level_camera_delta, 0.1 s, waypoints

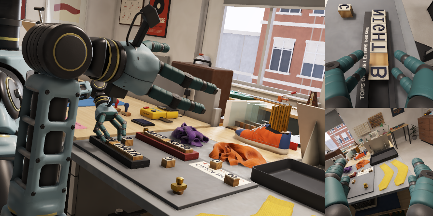R 36 60 610, 74 12 67, 59 37 -72, 112, tips 19 -66 131, 19 66 131, -19 66 131, -19 -66 131. L -133 387 1339, 43 69 -58, -80 0 -60, 52, tips 19 34 131, 19 -34 131, -19 -33 131, -19 33 131. Base. Camera 458, 2 19 98, 99 -13 0

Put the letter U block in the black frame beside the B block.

R500500500500500500500 L505480500501500499501t500500500i500500500m500499500r500501500 B500500500
